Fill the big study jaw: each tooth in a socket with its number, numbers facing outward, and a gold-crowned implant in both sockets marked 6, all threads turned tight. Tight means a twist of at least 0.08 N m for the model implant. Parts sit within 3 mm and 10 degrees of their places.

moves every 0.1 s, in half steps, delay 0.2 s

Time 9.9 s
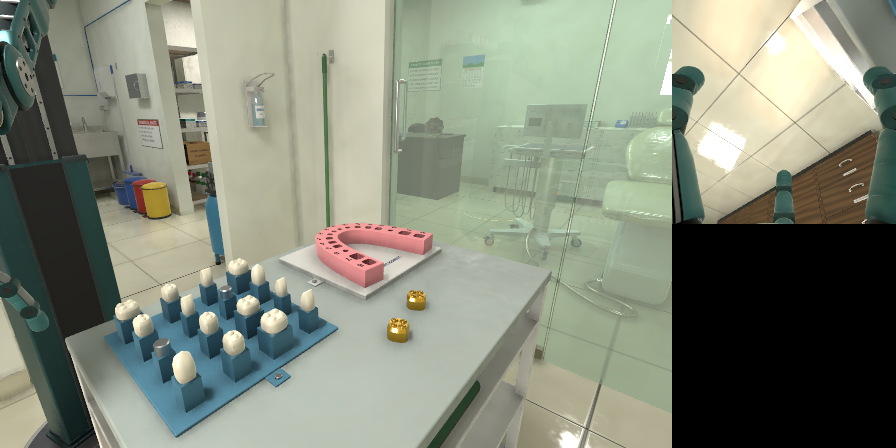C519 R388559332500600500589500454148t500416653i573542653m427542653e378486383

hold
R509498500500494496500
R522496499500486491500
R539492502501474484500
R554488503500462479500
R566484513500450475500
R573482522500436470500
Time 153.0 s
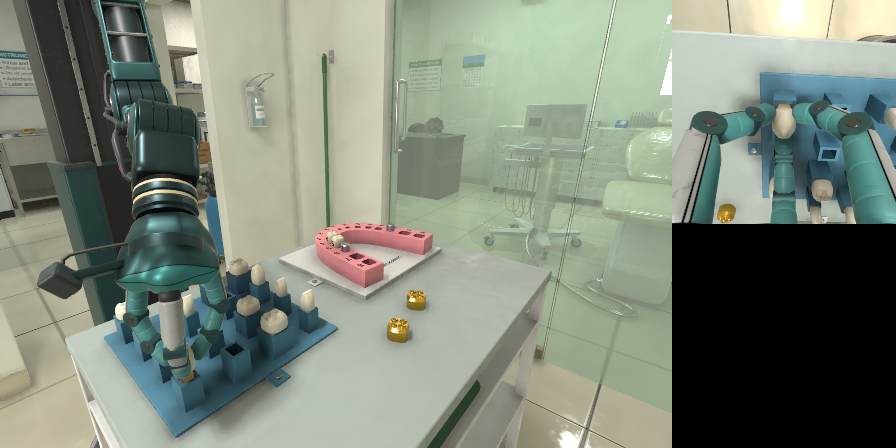C519 R456559330496600495466503594018t500483652i515509652m486508652e419499406

R517426540500494500500t500510495i487492493m512493493
R530452573503486500500t500511495i485491492m514492492
R538478597503480500500t500512494i484490491
R543494609501476502500i484490491
R542500609501476502500
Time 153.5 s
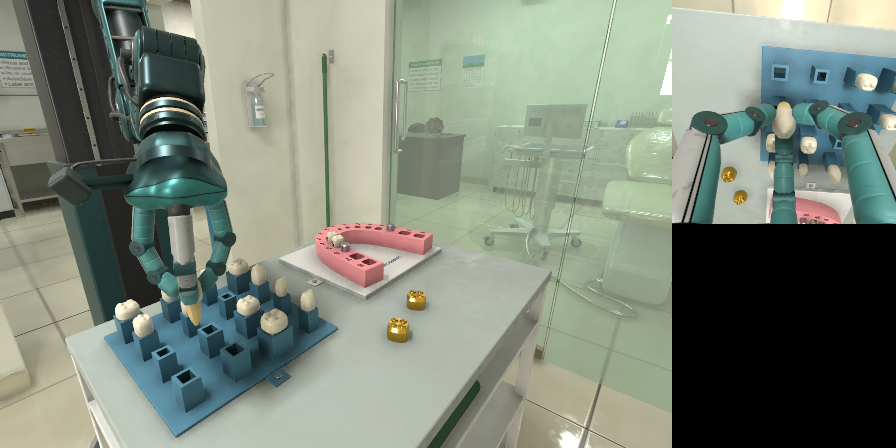C519 R461543342497600495459503591017t500483652i515509652m486508652e418503415

R542502609503474500500i485490491
R542502609502472499500
R542502609502470499500
R541502607502470499500
R541500607503470500500
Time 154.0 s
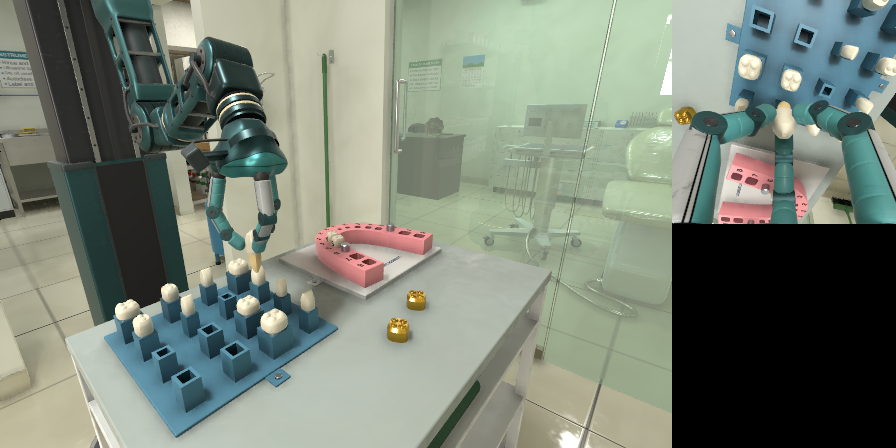C519 R473542374498600494436503577017t500483651i515509652m486508652e414507430

R543500609503468500500
R544500608502468499500
R543500606502470499500
R540500606503470500500
R540502603501472502500
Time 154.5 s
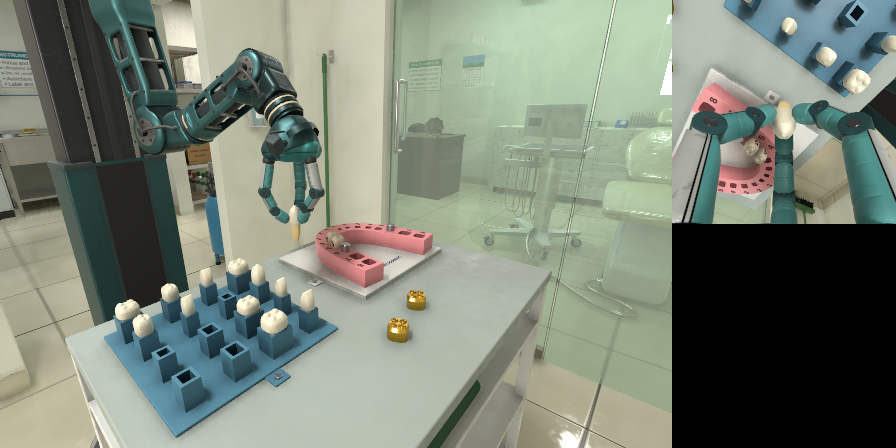C519 R484542401500600494418503557017t500483651i515509652m486508652e412509438

R540506596500474500500
R534512585502478499500
R524522563502484499500
R517530540502488499500
R509532521
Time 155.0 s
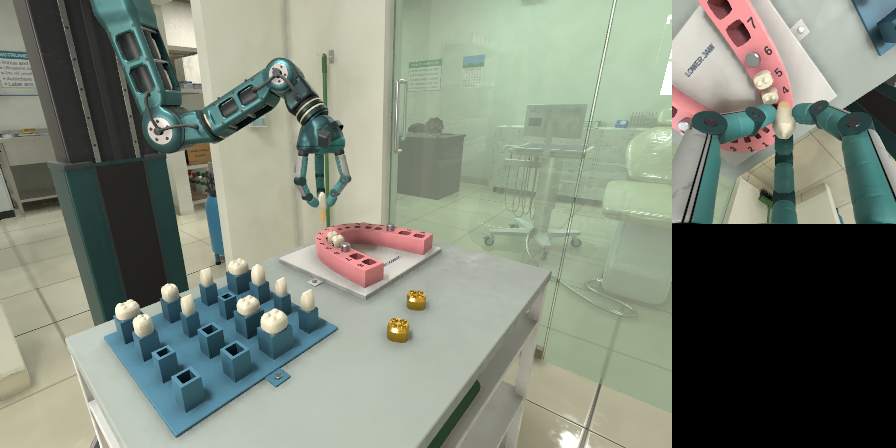C519 R494545428500600493406503535017t500483651i515509652m486508652e414508442

R503530508
R500526500i485490491
R500518500i485490491
R498508501i485490491m515492492
Ri485490491
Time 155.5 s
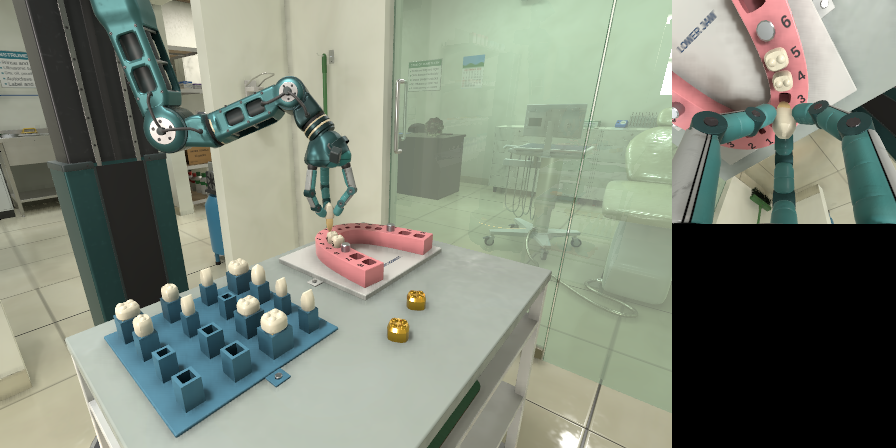C519 R495552431501600494406503533017t500483651i515509652m486508652e413509442

R500500500i485490491
Ri485490491
Ri485490491
R499504498500496500500i485490491
R499508498i485489491
R499510498501498502500i485489491
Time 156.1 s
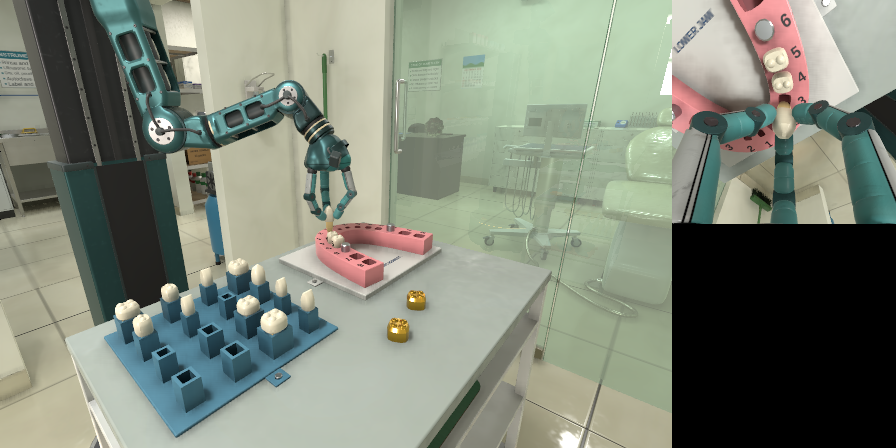C519 R495553431501600494405503532017t500483651i515509652m486508652e413509442

R500510500i485489491
R500510500i485489491
R500512500i485489491
R500512500i485489491
R500510500i485489491
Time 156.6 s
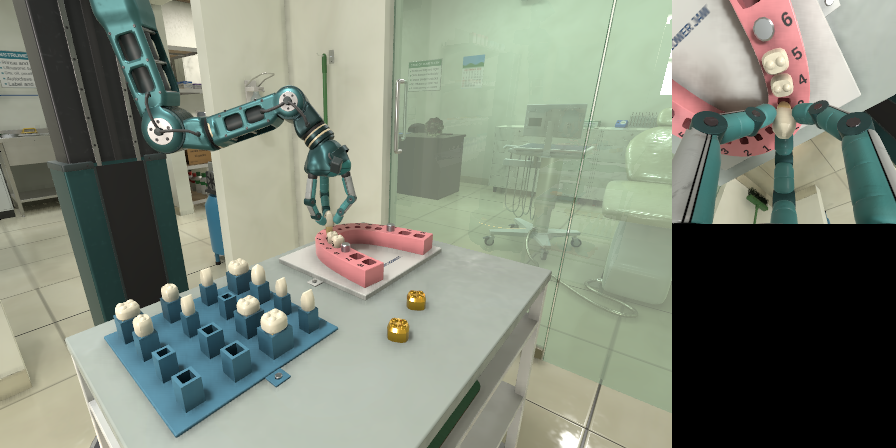C519 R495556431500600495405502531017t500483651i515509652m486508652e413509442

R500510500i485489491
R500512500i485489491
R500512500i485489491
R500510500i485489491
R500510500i485489491
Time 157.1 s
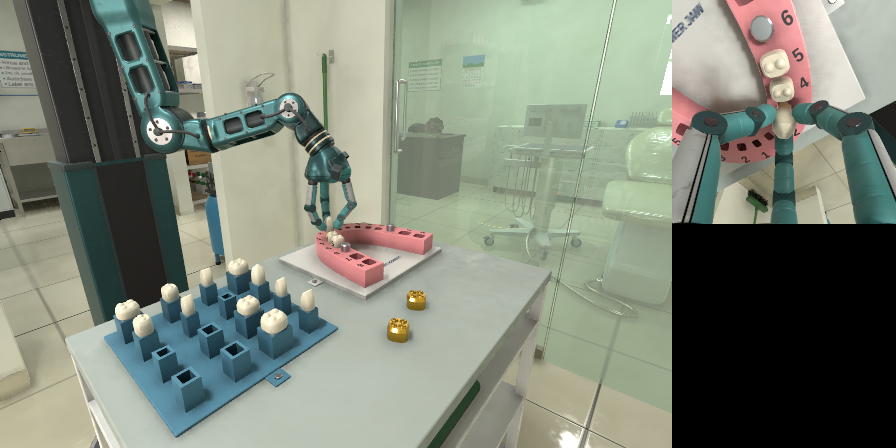C519 R495559431500600495405502531017t500483651i515509652m486508652e412509442

R500512500i485489491
R500512500i485489491
R500510500i485489491
R499508498i485489491
R499506498i485489491
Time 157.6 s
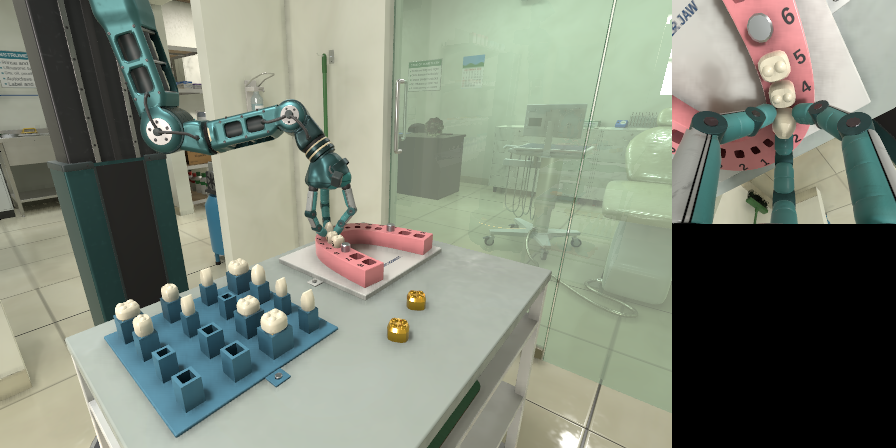C519 R495562431500600495405502531017t500483651i515509652m486508652e412509442

R500502500i485489491
Rt500511495i485489491
Ri485489491
Rt500508497i490493495m510494495
Rt500502499i498498499m502499499
R500498500t500499500i501500500m499500500
R500498500t500499500i501501500m499501500
R500498500t500498500i501501500m499501500
Rm499501500
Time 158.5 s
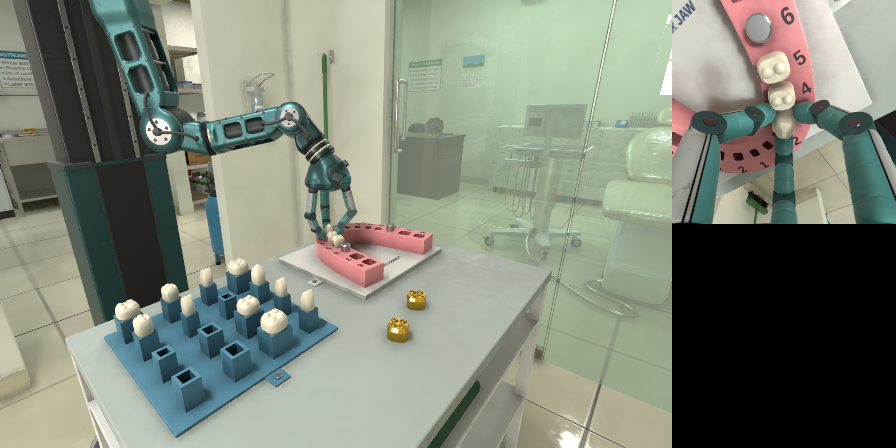C519 R495562431501600495405502531021t500481652i517510652m484509652e412509442

hold
Ri501501500m498501500
Rt500499500m498501500
R500496500m498501500
R500482500t500498500i501501500
R499466498t500496500i503502500m497502500
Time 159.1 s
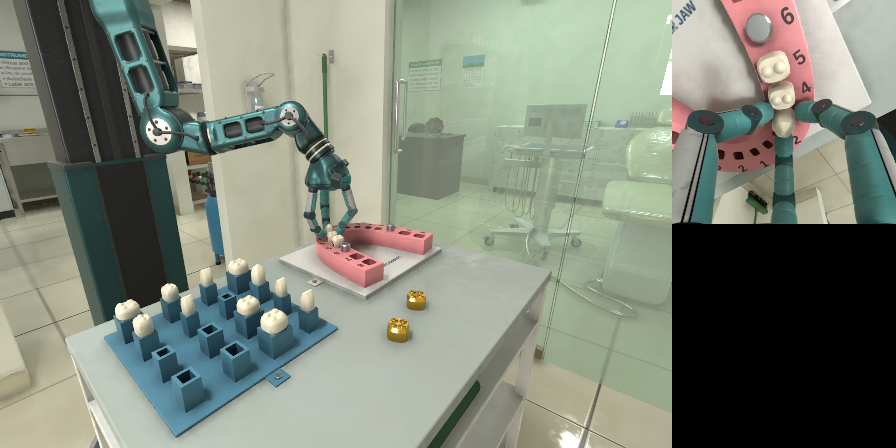C519 R495562431500600495405502531025t500479652i518511652m482510652e412509442

R498448497
R487440487500506500500
R462448464500518500500
R434466442502530499500
R418482427503536500500
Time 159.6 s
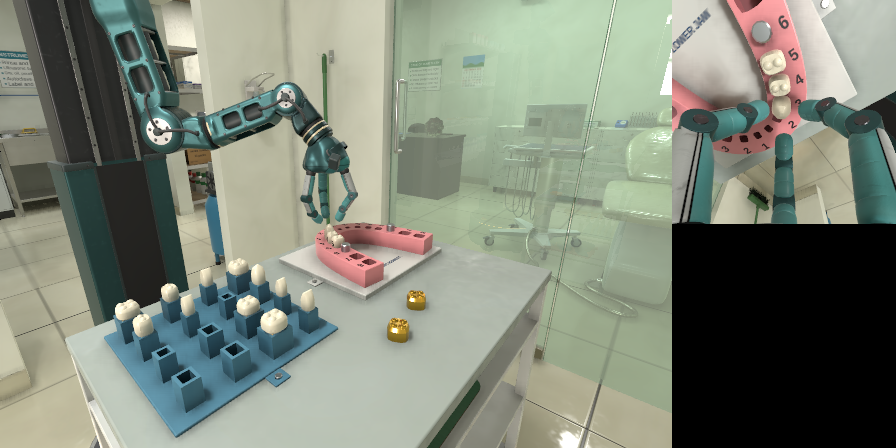C519 R493550428501600495406503534033t500475652i521512652m479512652e411509442

R411494422503538500500
R410500421503540500500
R413502421503540500500
R413502421503540500500
R413504421501540502500
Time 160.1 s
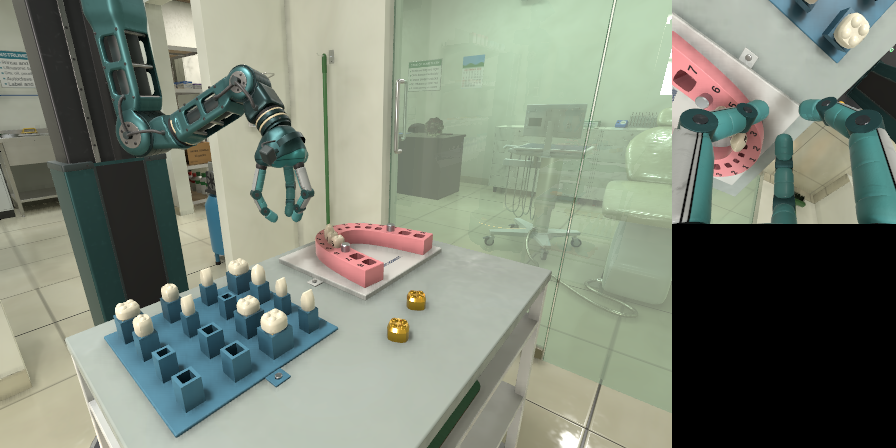C519 R470547408501600498423502564033t500475652i521512652m479512652e396510443

R413506421501540502500
R420512428501536502500
R434532442501528502500
R456548461498520501500
R480554480498510501500
